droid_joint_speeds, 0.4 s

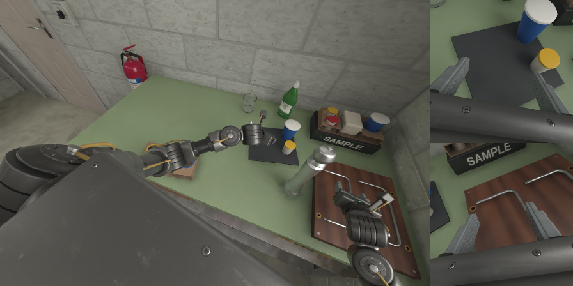R joints 12 33 -42 112 28 -55 -152, 583 -273 121, 87 -5 -48, -5 -100 0, 71. L joints 34 16 -44 94 -16 -67 -125, 665 105 135, 74 -11 -66, -15 -99 0, 93. Torso joints 907. Base. Head 32 52. Camera 114 40 712, 52 33 -79, 53 -85 0

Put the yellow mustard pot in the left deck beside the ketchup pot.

[0.00, 0.00, 0.00, 0.00, 0.01, 0.00, -0.01, 0.35, 0.32, -0.45, -0.28, -0.75, 0.12, 0.37, -0.15, 0.16, 0.002, 0.000, 0.000, 0.000, 0.00, 0.00]
